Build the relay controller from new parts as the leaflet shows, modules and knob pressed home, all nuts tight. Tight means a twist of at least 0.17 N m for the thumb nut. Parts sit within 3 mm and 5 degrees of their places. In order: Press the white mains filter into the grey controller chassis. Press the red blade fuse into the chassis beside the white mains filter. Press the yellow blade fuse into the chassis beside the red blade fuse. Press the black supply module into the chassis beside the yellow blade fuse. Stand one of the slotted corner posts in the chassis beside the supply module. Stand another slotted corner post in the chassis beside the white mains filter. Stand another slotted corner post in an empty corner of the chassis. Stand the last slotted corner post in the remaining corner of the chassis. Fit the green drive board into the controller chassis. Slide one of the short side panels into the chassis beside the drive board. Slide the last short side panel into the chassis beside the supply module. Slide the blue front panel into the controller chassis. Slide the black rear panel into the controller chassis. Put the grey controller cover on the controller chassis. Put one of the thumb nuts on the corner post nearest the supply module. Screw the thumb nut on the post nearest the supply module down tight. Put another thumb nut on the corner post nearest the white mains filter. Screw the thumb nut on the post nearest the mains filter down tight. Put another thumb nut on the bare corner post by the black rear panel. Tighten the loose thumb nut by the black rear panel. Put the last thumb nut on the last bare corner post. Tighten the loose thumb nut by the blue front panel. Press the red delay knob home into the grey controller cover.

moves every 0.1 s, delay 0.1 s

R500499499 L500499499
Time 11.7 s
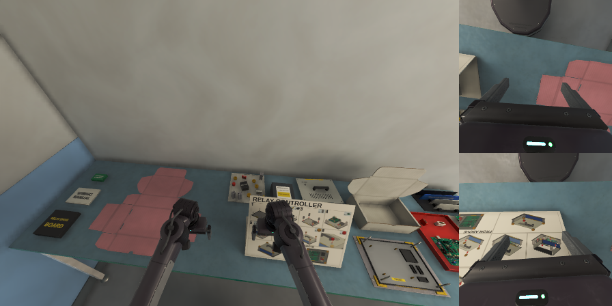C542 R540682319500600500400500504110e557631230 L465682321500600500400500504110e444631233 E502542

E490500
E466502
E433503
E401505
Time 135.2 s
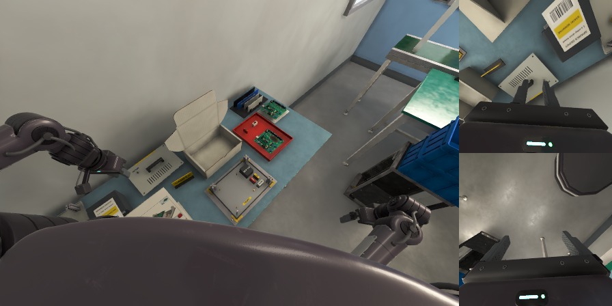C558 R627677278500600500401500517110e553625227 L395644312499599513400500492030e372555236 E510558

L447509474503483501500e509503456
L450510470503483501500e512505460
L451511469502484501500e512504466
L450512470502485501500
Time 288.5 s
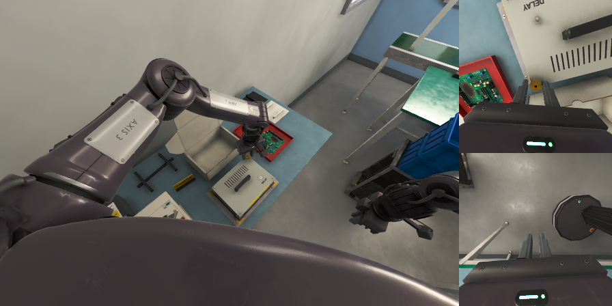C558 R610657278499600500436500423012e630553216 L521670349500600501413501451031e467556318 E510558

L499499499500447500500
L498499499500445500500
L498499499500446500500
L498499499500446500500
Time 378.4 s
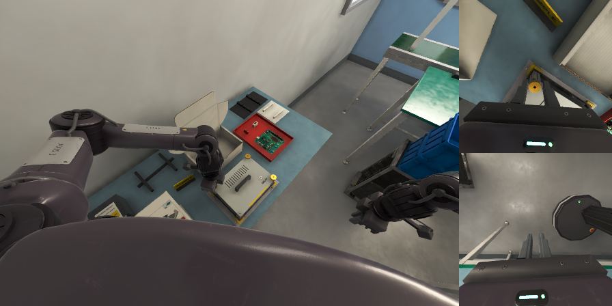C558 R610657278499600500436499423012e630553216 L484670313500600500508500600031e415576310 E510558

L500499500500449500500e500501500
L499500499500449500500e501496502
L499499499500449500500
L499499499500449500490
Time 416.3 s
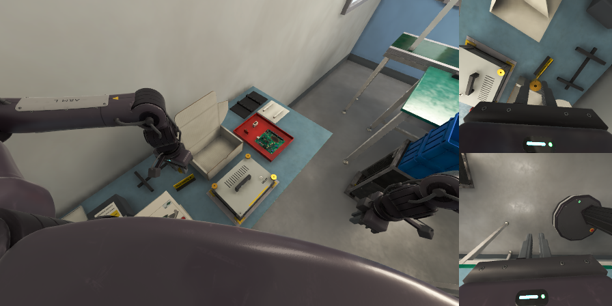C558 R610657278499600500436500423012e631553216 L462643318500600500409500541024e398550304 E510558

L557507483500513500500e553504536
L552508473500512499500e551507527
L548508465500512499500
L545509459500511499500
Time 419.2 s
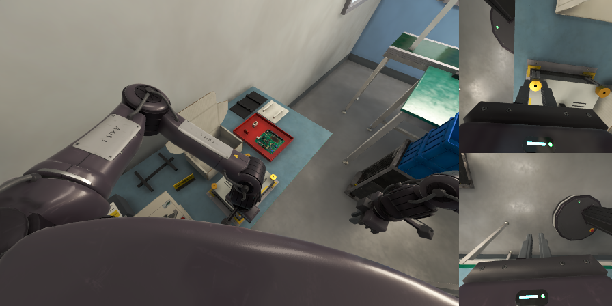C558 R610656278499600500436500423012e630553216 L510669286500600500427500568024e452568319 E510558

hold
hold
L499499499
hold
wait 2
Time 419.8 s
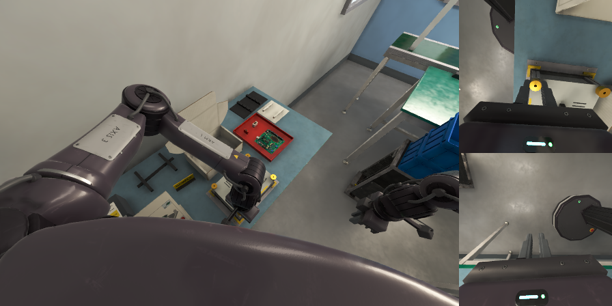C558 R610657278499600500436499423012e630553216 L510668286500600500427500568024e452568319 E510558

L499500500500504500506
L500500500501511500500
L500500500501528499500
L500500500500545499500e509485502
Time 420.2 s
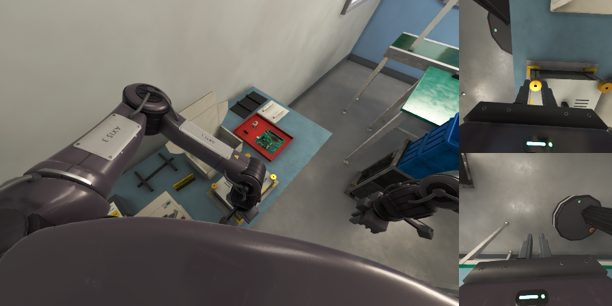C558 R610656278499600500436500423012e630553216 L511669286500600500444500583024e453566320 E510558

L500500500500553500500
L499500500500555500500
L499500500500555499500e514481499
L499500500501555499500
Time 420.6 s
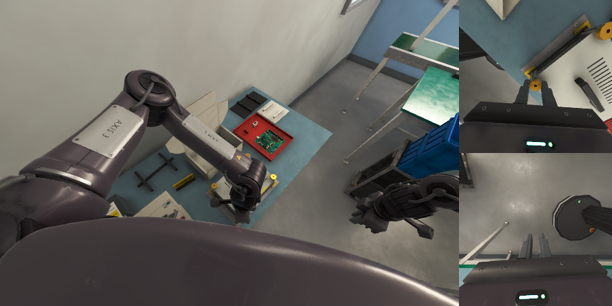C558 R610656279499600500436500423012e630553216 L511669286500600499522501598024e458558320 E510558

L499500500501555500500
L499500500501554500500e517480498
L499500500500554500500
L499500500500554500500e509491498
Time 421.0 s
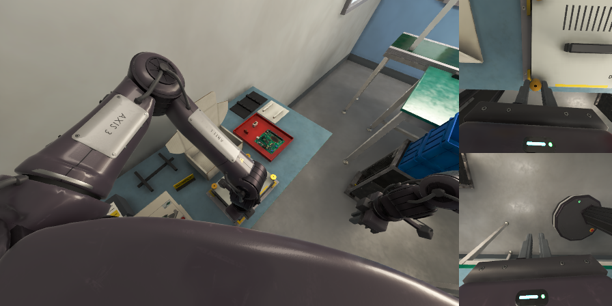C558 R610657278499600500436500423012e630553216 L510669286500600499587501549024e465550319 E510558

L500500501500554499500e504495499
Re500499501 L500500501500554499500e503498499
L500500501501554499500e501501500
L500500501501555499500e501501500
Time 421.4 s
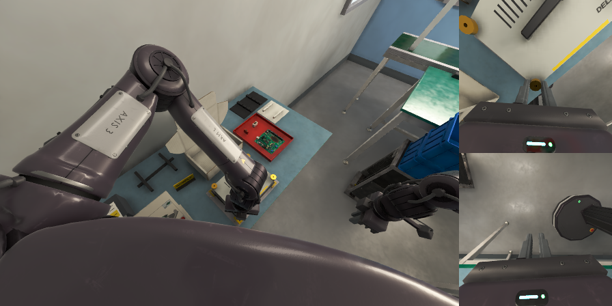C558 R610656279499600500436500423012e630553216 L510669286499600499595500469024e466549319 E510558

L500500501501555499500e501501500
L500500501500554499500e500502501
L500500501500554499500e502500500
L500500500500554499500e501500500
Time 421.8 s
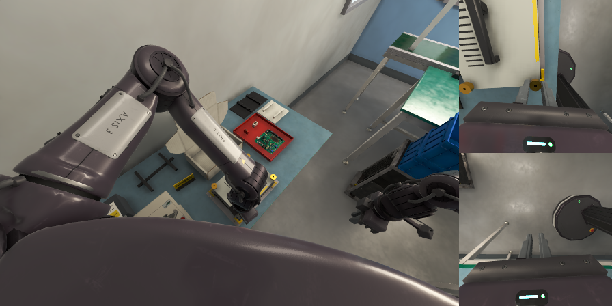C558 R610657279499600500436500423012e630553216 L510669286499600500541500409024e467549319 E510558

L500500500500554499500e498503501
L500500500500555499500e500499500
L500500500500555499500e501500500
L500499500500554499500e499503501
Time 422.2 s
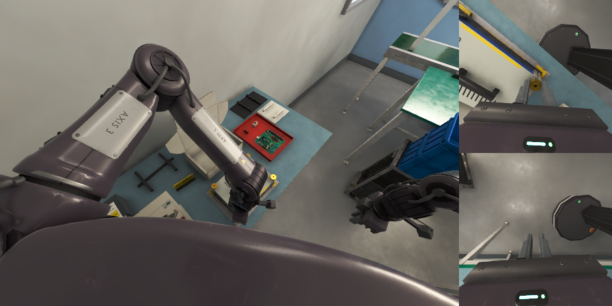C558 R610656279499600500436500423012e630553216 L510669286499600500460500408024e467548319 E510558

L500499500500554500500e501501500
L500500500500554500510e500500500
L500500500500554499507e503496499
L500499500500551499500
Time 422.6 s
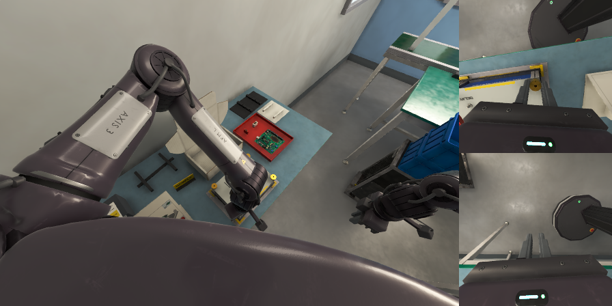C558 R610656278499600500436500423012e630553216 L510669286500600500405500468024e467548318 E510558

L500499500500531500500
L500499500500511500500
hold
L498500499
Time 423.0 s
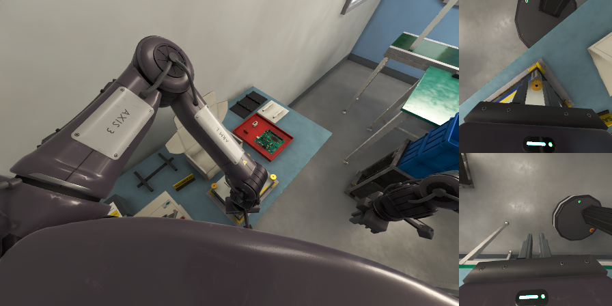C558 R610656278499600500436499423012e630553216 L510669286500600500400500496031e469545317 E510558

hold
hold
hold
L499499499501492500500
L498499498501482500500
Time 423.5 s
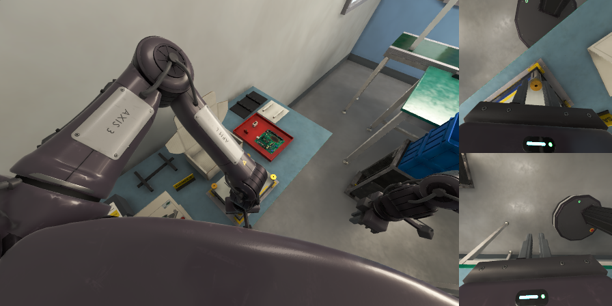C558 R610656278499600500436500423012e630553216 L511669286500600500400500494031e469546318 E510558

L498499498500467500500
L498500499500454500500
L499500500500448500500
L499499499500447500500
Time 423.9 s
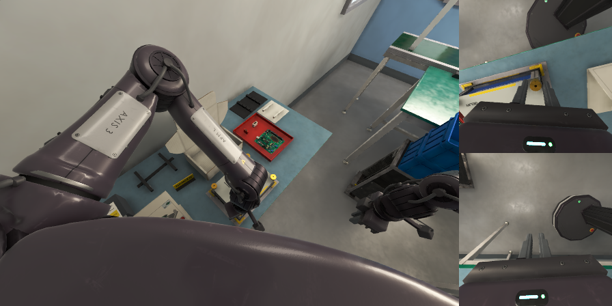C558 R610656278499600500436500423012e630553216 L510669286499600500419500441031e463552319 E510558

L499499499500447500500
L499500499501447500500
L499500500501446500500
L499500499500447500500
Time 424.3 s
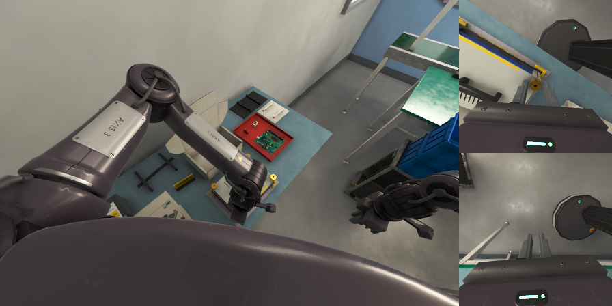C558 R610656278499600500436500423012e630553216 L510668286499600500487500401031e457561320 E510558

L499500499500447500500
L499500499501447500500
L499499499501447500500
L499499499500446500500
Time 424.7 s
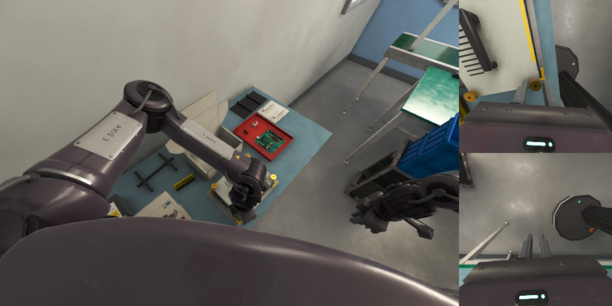C558 R610656278499600500436500423012e630553216 L510669286499600500563500423031e452569319 E510558

L499500499500446499500e492512497
L499500500500447500500
L500500499500447500500e500503499
L499500499501447500500
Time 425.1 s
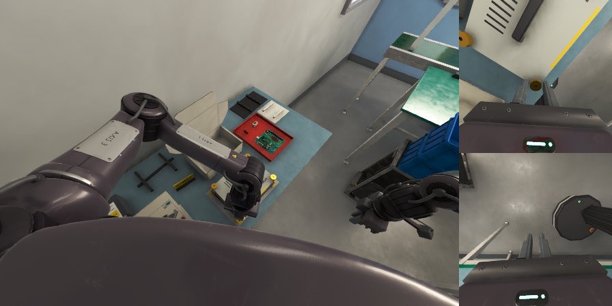C558 R610657278499600500436500423012e630553216 L510669286500600499600500494031e449573318 E510558

L499499499501447500500e501500500
L499499499500447500500e499499501
L499499499500447500500e501497501
L499500499500447500500e500500500
